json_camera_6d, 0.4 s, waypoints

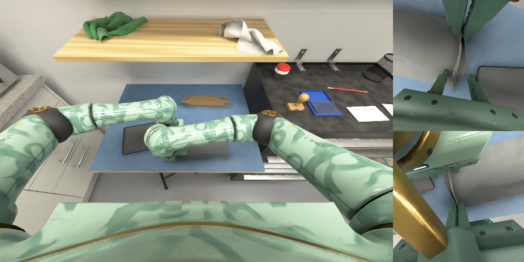R -88 98 552, 3 35 94, 100 -5 -1, 3. L -105 37 623, 4 54 84, -100 4 1, 46. Base. Head 0 58. Camera 1381, 0 -53 -85
{"right": {"position": [-0.088, 0.098, 0.552], "rotation": [-0.041, -0.936, 0.350, 0.999, -0.049, -0.014], "gripper": 0.003}, "left": {"position": [-0.105, 0.037, 0.623], "rotation": [0.030, 0.837, -0.546, -0.999, 0.045, 0.014], "gripper": 0.046}, "base": [0.000, 0.000, 0.000], "head": [-0.001, 1.013]}

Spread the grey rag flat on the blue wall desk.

{"right": {"position": [-0.089, 0.087, 0.543], "rotation": [-0.037, -0.978, 0.203, 0.999, -0.034, 0.018], "gripper": 0.006}, "left": {"position": [-0.106, 0.038, 0.624], "rotation": [0.030, 0.836, -0.548, -0.999, 0.041, 0.009], "gripper": 0.046}, "base": [0.000, 0.000, 0.000], "head": [-0.001, 1.012]}
